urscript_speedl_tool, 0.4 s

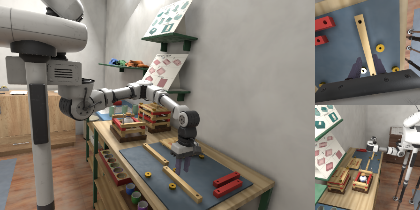R 141 412 659, 0 100 0, -84 0 -54, 34. Base. Camera 490, 2 21 98, 100 -9 0

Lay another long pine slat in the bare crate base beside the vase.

speedl(in_tool([0.001, 0.001, 0.091, 0.00, 0.00, 0.00]), a=5)
rq_move(177)
set_base([0.000, 0.000, 0.000])
